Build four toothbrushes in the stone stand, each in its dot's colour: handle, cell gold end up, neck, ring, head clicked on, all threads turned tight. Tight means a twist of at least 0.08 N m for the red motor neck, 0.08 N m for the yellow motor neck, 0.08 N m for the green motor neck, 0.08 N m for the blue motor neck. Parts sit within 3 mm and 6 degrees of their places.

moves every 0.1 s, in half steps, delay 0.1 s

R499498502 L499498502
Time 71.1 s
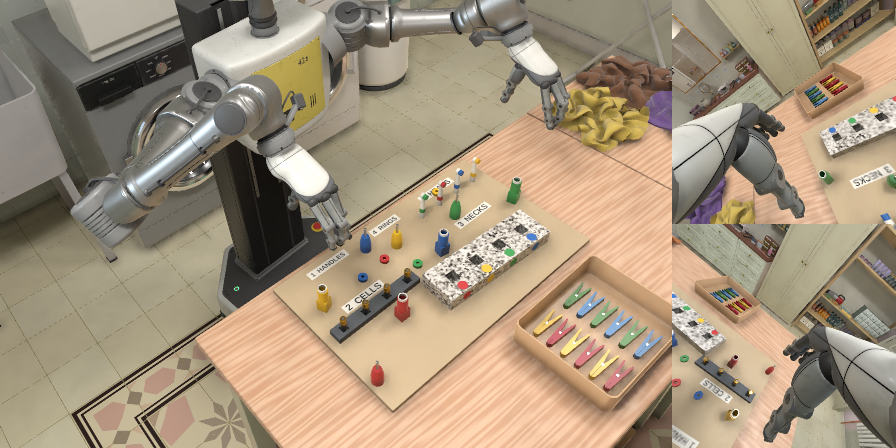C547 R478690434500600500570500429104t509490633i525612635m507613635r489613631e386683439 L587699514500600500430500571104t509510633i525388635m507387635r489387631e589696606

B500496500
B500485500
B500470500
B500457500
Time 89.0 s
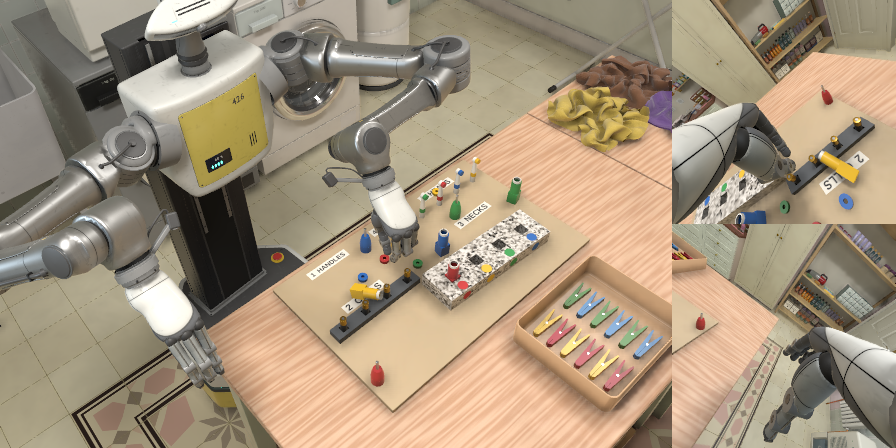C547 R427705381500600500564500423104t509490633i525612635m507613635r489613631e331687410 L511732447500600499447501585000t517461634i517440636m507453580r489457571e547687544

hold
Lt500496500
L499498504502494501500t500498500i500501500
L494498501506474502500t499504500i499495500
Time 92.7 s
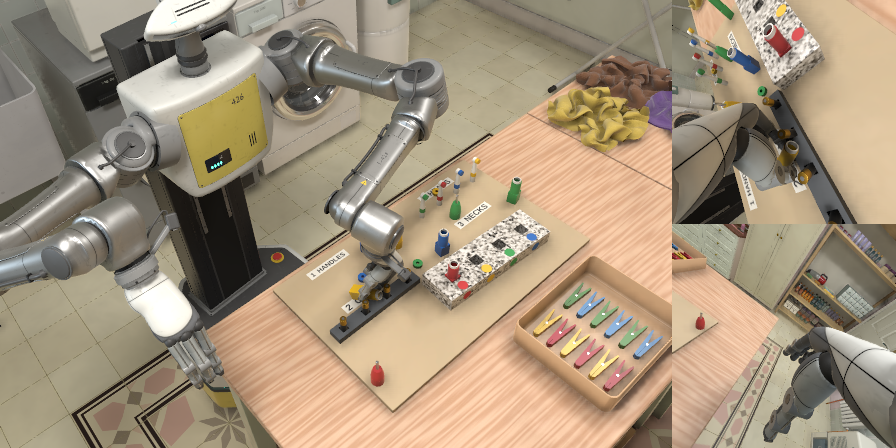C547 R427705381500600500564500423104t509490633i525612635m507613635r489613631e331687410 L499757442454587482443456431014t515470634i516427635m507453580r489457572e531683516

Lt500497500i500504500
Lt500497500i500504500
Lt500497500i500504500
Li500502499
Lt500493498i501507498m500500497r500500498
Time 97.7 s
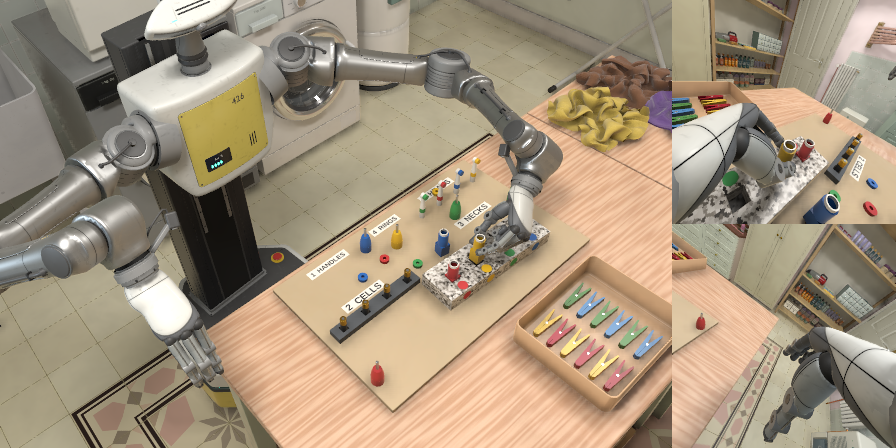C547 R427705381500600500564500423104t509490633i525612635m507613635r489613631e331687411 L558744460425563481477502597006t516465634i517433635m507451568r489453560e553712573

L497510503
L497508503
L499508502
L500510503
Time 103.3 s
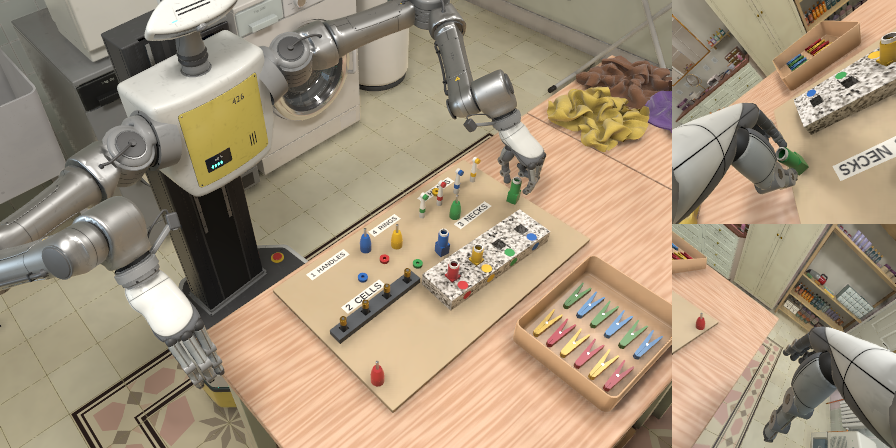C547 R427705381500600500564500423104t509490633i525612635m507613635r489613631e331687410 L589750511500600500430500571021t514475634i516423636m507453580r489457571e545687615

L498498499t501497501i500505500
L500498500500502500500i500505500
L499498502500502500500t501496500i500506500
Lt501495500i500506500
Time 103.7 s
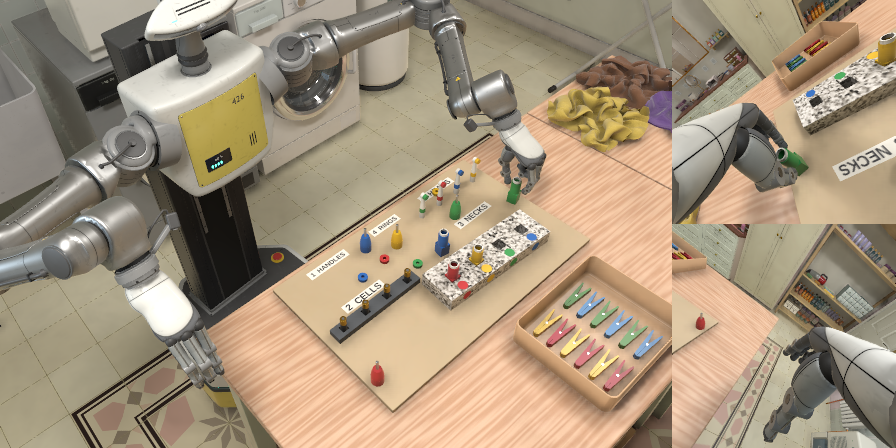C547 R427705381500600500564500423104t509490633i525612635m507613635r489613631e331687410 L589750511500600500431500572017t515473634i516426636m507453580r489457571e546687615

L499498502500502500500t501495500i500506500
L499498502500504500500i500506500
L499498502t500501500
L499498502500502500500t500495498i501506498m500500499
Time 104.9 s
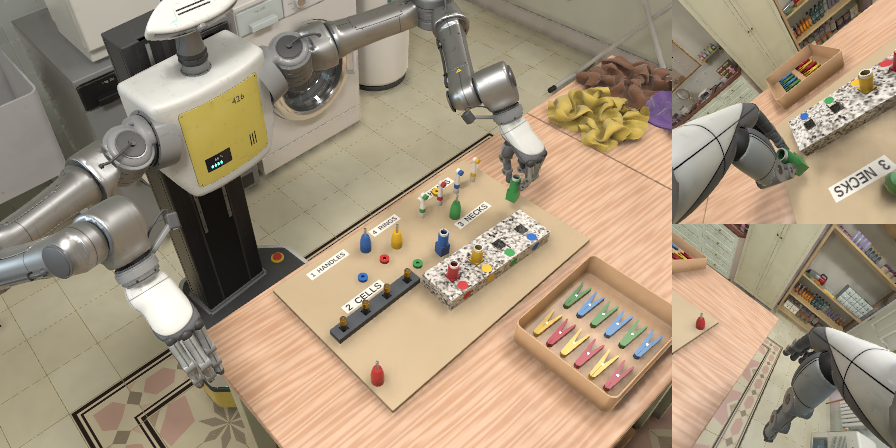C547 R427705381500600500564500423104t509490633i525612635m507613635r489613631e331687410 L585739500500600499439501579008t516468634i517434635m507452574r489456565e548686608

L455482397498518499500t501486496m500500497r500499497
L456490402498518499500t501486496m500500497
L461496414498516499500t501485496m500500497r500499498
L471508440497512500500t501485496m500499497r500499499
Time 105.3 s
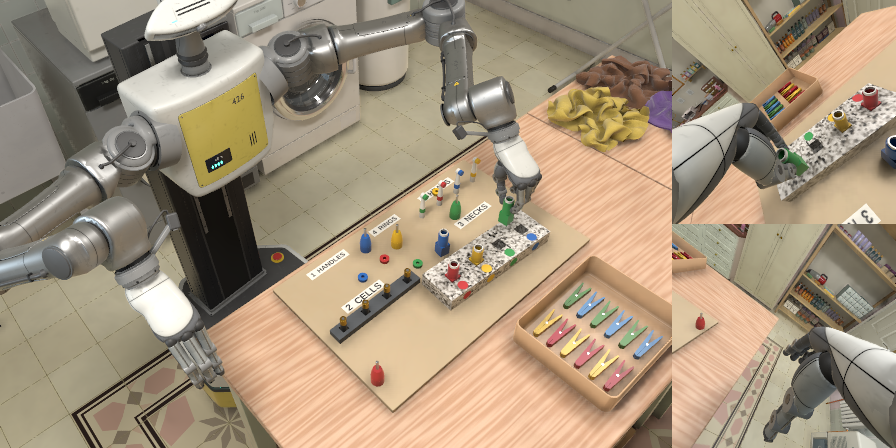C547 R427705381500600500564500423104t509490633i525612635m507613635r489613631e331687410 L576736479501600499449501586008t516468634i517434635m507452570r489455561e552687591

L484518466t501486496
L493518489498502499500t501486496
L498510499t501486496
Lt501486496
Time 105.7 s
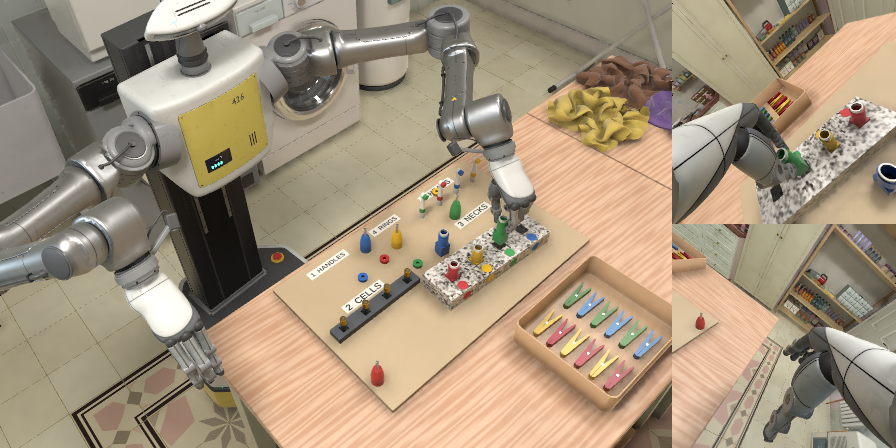C547 R427705381500600500564500423104t509490633i525612635m507613635r489613631e331687410 L572739469501600498454502589009t516468634i517434635m507451567r489454560e553690583

L500500503t501486496
Lt501486496
Lt501486496
Lt501486496
Lt501486496
L499500502500502500500t501486496
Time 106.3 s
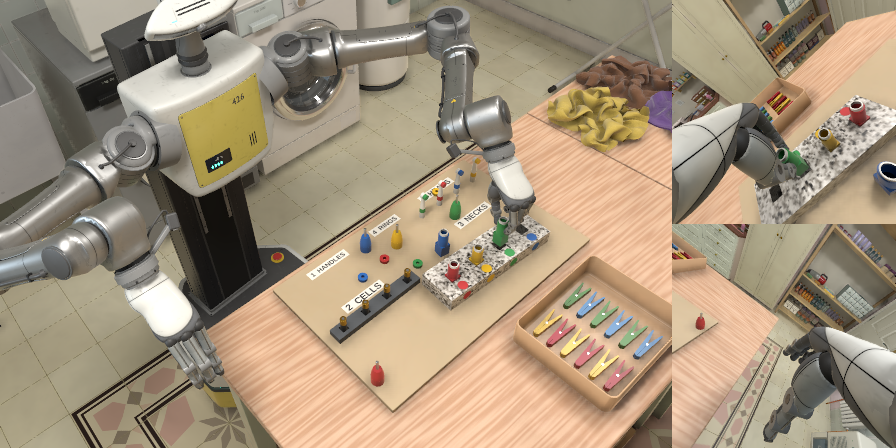C547 R427705381500600500564500423104t509490633i525612635m507613635r489613631e331687410 L572739469501600498454502589009t516468634i517434635m507451567r489454560e553691583

L499504502503506503500t501486496
L499506502505506504500t501486496
L499506502t501486496
L499508502t501486496
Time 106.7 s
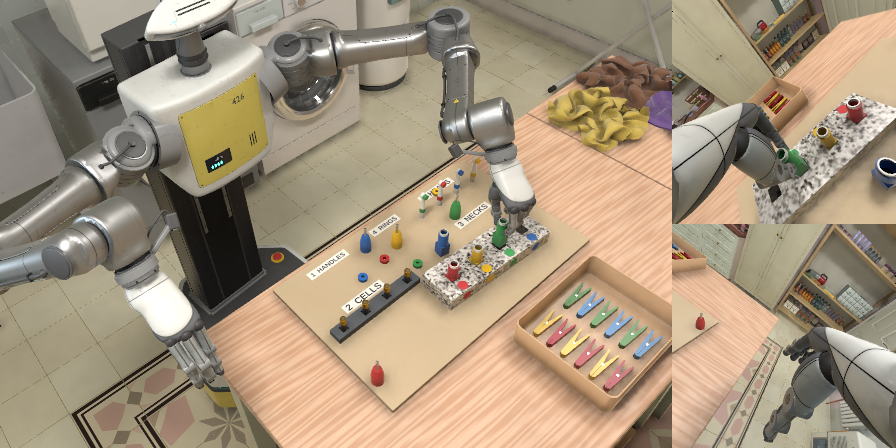C547 R427705381500600500564500423104t509490633i525612635m507613635r489613631e331687410 L572740469499600500457500590009t516468634i517434635m507451567r489454560e553691582

L499510502t501486496
L499510502t501486496
L499510502t501486496
L499510502t501486496
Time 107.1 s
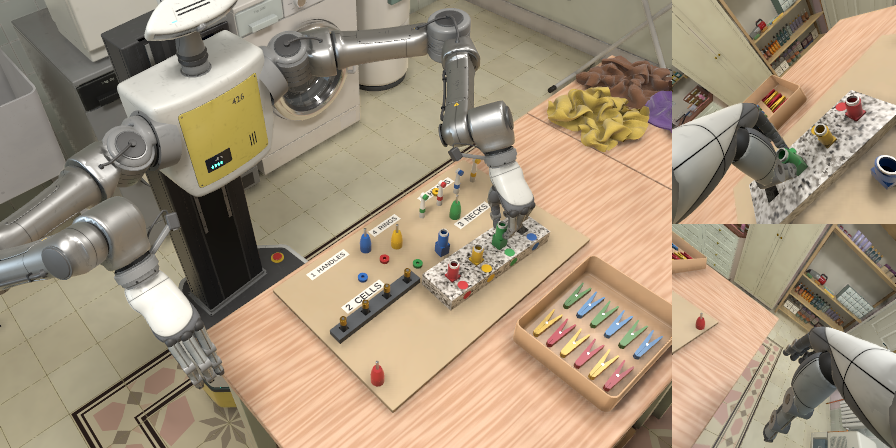C547 R427705381500600500564500423104t509490633i525612635m507613635r489613631e331687410 L572743469499600500457500590009t516468634i517434635m507451567r489454560e553692582

L499510502t501486496
L499508502t501486496
L500508503t501486496
L499510504t501485496
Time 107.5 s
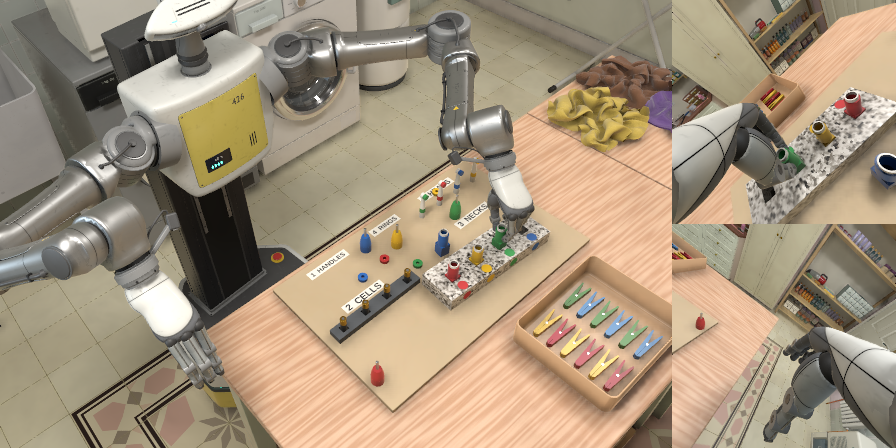C547 R427705381500600500564500423104t509490633i525612635m507613635r489613631e331687410 L572745469499600500457500590009t516468634i517434635m507451567r489454560e554693581

L499512504t501485496
L499510502t501486496e500500497
L499510502t501486496
L499506502t501486496
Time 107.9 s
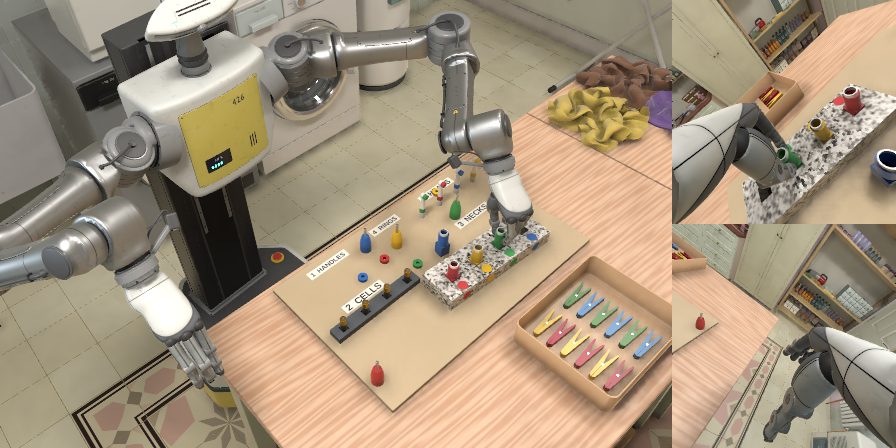C547 R427705381500600500564500423104t509490633i525612635m507613635r489613631e331687410 L572748469499600500457500590009t516467634i517434635m507451567r489454560e554694582

Lt501486496
Lt500486496
Lt500486496
Lt500486496
Lt500493498i501507498
L499500504500498500500t500499500i500501500
Lt500501500i500499500
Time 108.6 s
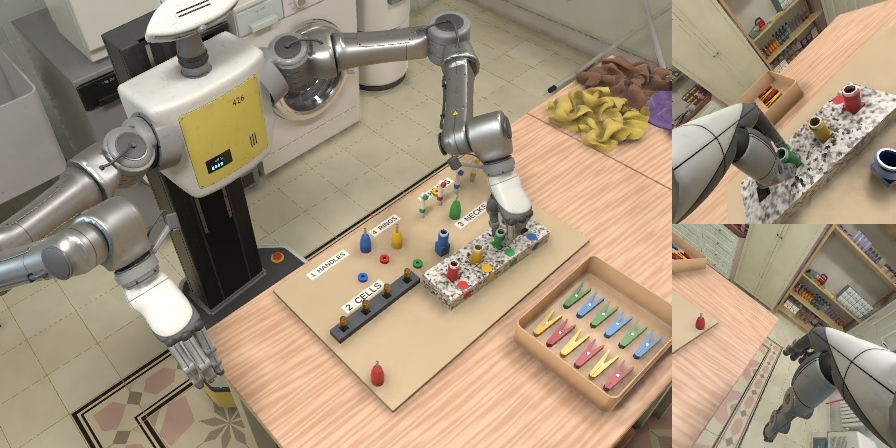C547 R427705381500600500564500423104t509490633i525612635m507613635r489613631e331688410 L572748469499600500457500590009t516467634i517434635m507451567r489454560e554694581

L500498503500498500500
L499498502500498500500t500501500i500500499
Lt500501500i500499500
L499498502500496500500t499505500i500495500m500500501
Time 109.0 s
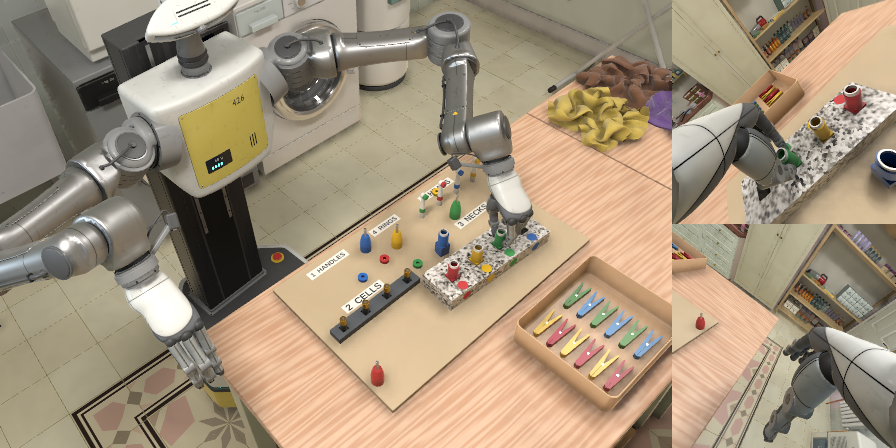C547 R427705381500600500564500423104t509490633i525612635m507613635r489613631e331688410 L572748469499600500456499590011t515469634i517432635m507451567r489454560e554694581

Lt499506500i500492500m500500502r500502505
L499488502t499504500m500501504r500501506
L500476503i500497500m500502508r500500507
L496460505m500502508r500501506
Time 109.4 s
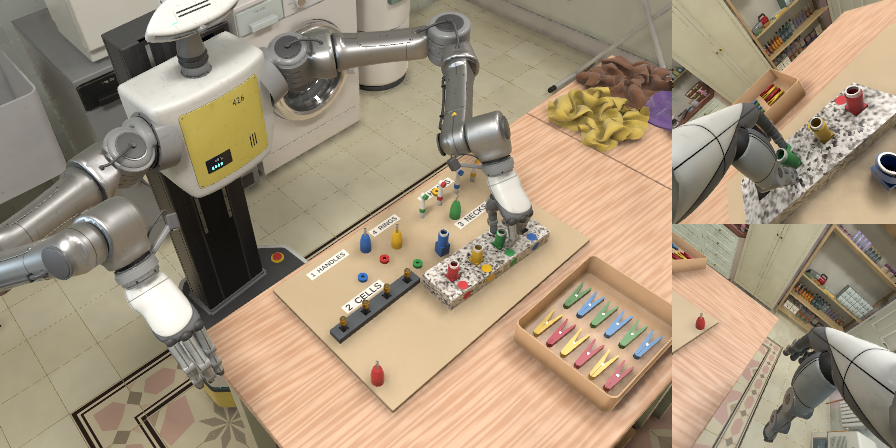C547 R427705381500600500564500423104t509490633i525612635m507613635r489613631e331688410 L572748469499600500454499589020t514475634i517425635m507451570r489455564e554694581

L489442504498498499500m500501507
L465442505498496499500r500501503
L436458509500492500500m500500502
L412478513500490500500m500499501
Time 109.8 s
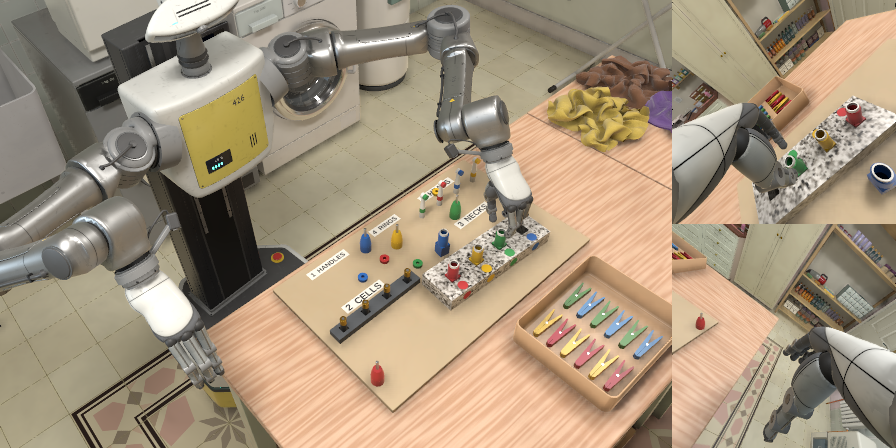C547 R427705381500600500564500423104t509490633i525612635m507613635r489613631e331688410 L569738470500600499453500588020t514475634i517424635m507453579r489456570e553689582

L405490513500488500500
L407502512500490500500
L419514511502492501500e501500483
L438522509502494501500
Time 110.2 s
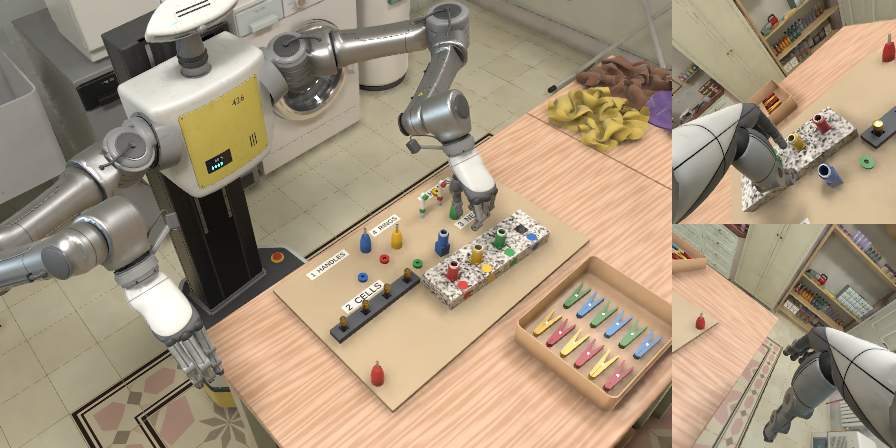C547 R427705381500600500564500423104t509490633i525612635m507613635r489613631e331688410 L550735472500600499446501584020t514475634i517424635m507453580r489456571e553688583

L464524507
L483520505500498500500
L495510503
hold
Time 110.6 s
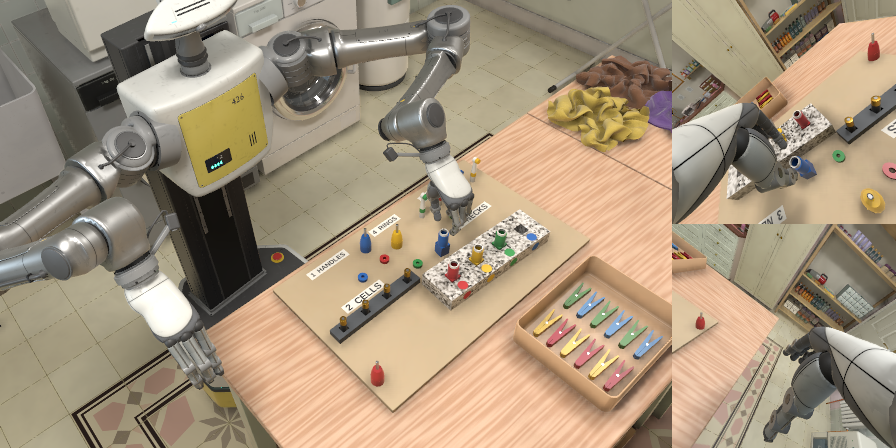C547 R427705381500600500564500423104t509490633i525612635m507613635r489613631e331687410 L541740473500600500444501583020t514475634i517424635m507453580r489456571e553690581

hold
hold
L500508500
L502522501
L502534501
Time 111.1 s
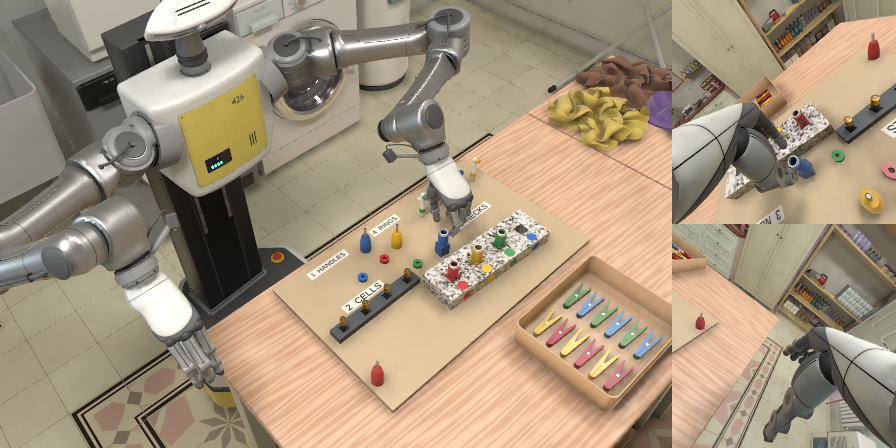C547 R427705381500600500564500423104t509490633i525612635m507613635r489613631e331687410 L541741473500600500443501582020t514475634i517424635m507453580r489456571e553690581

L500540503
L500534503
L500522503
L500510503500500500500
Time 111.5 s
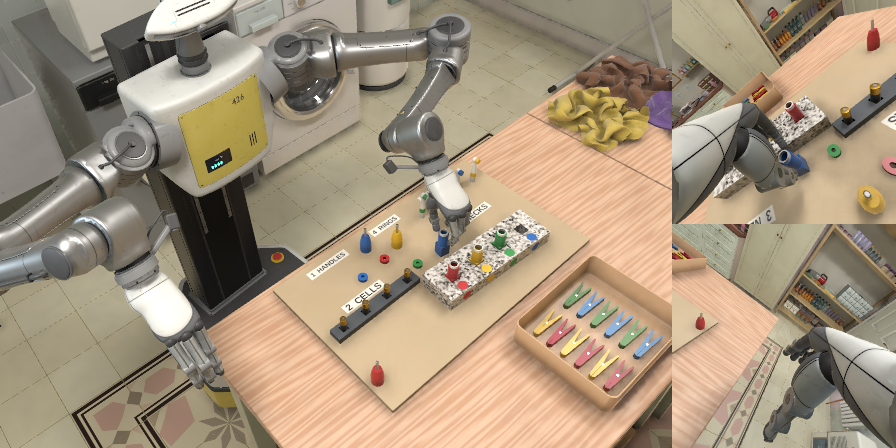C547 R427705381500600500564500423104t509490633i525612635m507613635r489613631e331687410 L541749473500600500443500582020t514475634i517424635m507453580r489456571e554695580

hold
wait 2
Lt501496500i500503500
L499498502500498500500t501495500i500504500
Lt501495500i500504500
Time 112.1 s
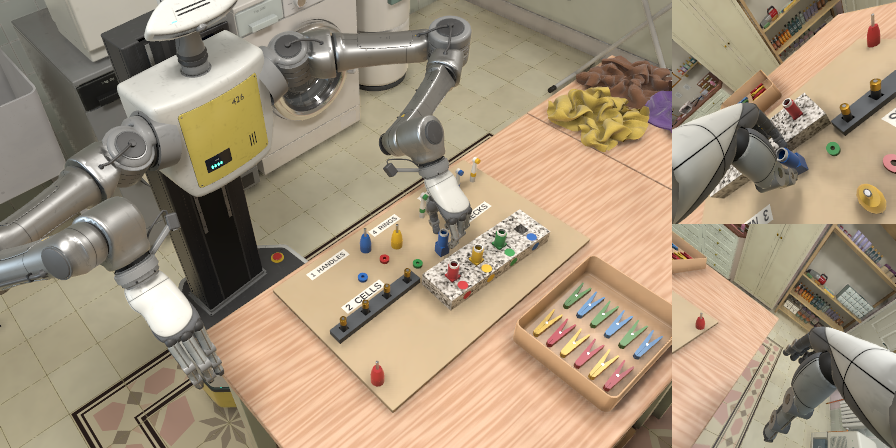C547 R427705381500600500564500423104t509490633i525612635m507613635r489613631e331687410 L542750473500600500443500582019t515474634i517425635m507453580r489456571e554696580

L499498502500496500500t501496500i500504500
L500498503t501496500i500504500
L500498503500498500500t501496500i500504500
L500498503500498500500t501496500i500505500
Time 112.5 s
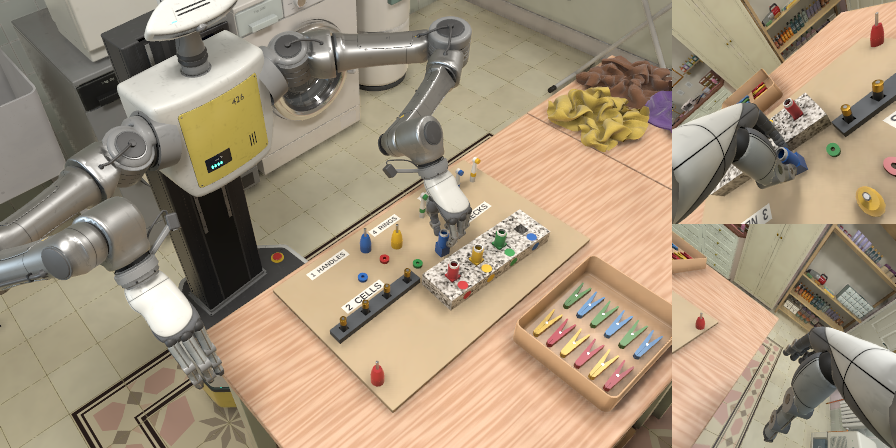C547 R427705381500600500564500423104t509490633i525612635m507613635r489613631e331687410 L542750473500600500442500581011t516468634i517430635m507453580r489456571e554696580

L500496503t500498499i500503499
L500484503t501492497i501508497m500500498r500500498
L506468502t501487496i502513496m500500496r500500497
L522450505500498500500t501486496r500500497
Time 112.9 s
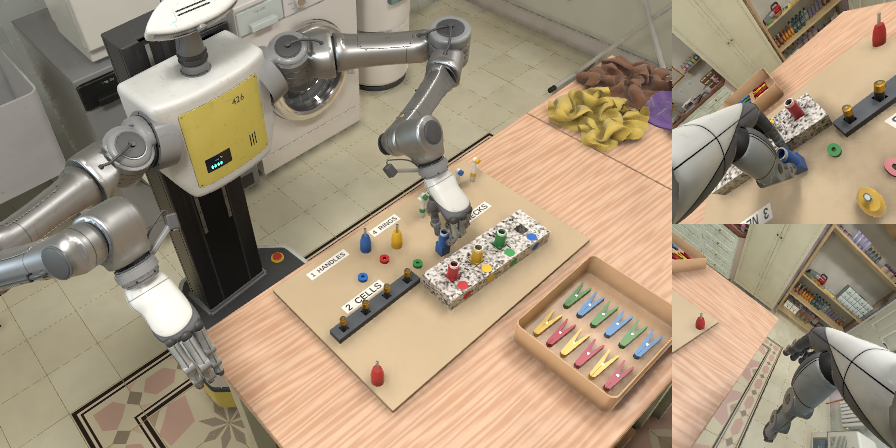C547 R427705381500600500564500423104t509490633i525612635m507613635r489613631e331687410 L542749473500600500441500581009t516467634i517432635m507452579r489456571e554696580

L544438510t501487496m500500497r500500497
L567436513498496499500t501487496m500500497r500500497
L583440516t501487496i502512496m500500497r500500497e496466527
L591444518498496499500t501487497i502513496m500500497r500499497e495470522
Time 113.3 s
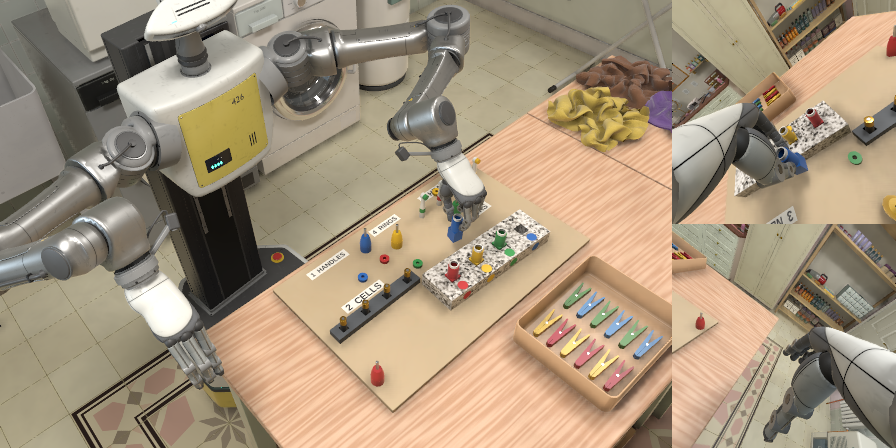C547 R427705381500600500564500423104t509490633i525612635m507613635r489613631e331687410 L550738474500600500440500580007t516466634i517432635m507452575r489456567e553689583

L593450519498496499500t501488497m500500497r500499497e495474519
L594474517498496499500t500487496m500500497r500499497
L594502517497496497500t501487496m500500497r500499497
L585530515t501487496m500499497
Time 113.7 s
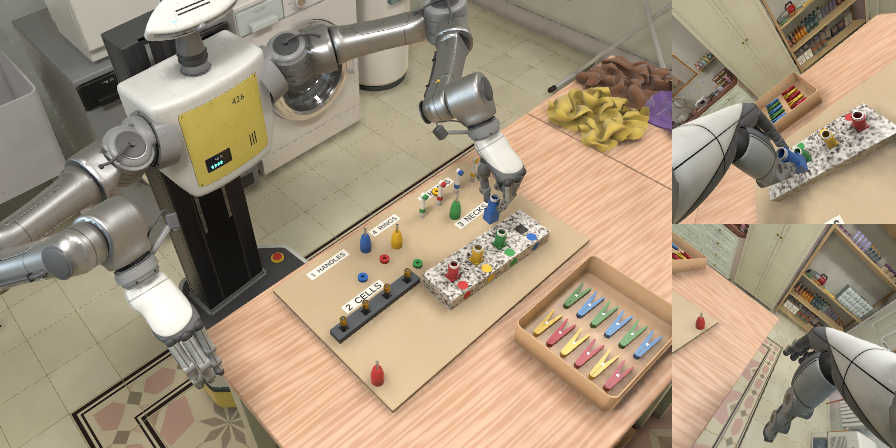C547 R427705381500600500564500423104t509490633i525612635m507613635r489613631e331687410 L569728477500600499438501578007t516466634i517432635m507452571r489455563e552684588

L571546514498496499500t501487496r500499499
L548544511t501487496r500499499
L526532509t501487496
L509518505t501487496
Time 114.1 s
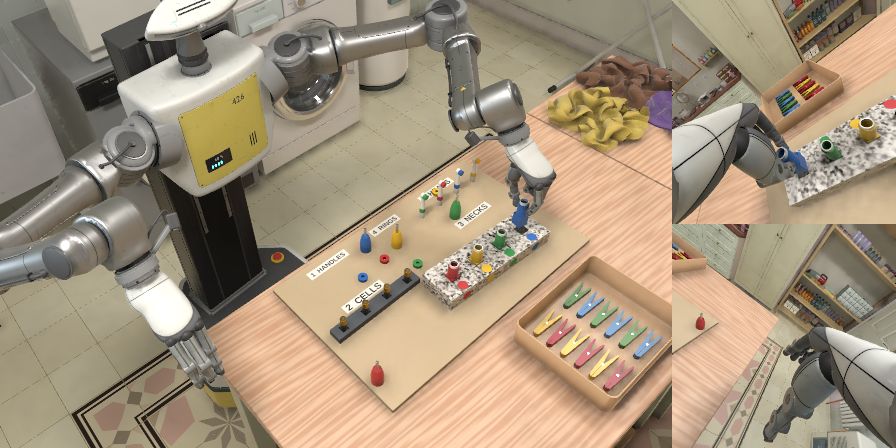C547 R427705381500600500564500423104t509490633i525612635m507613635r489613631e331687410 L585736479500600498436502577008t516466634i517432635m507451568r489454560e553688589

L502508501t501487496
L499502502t501487496
Lt501487496
Lt501487496
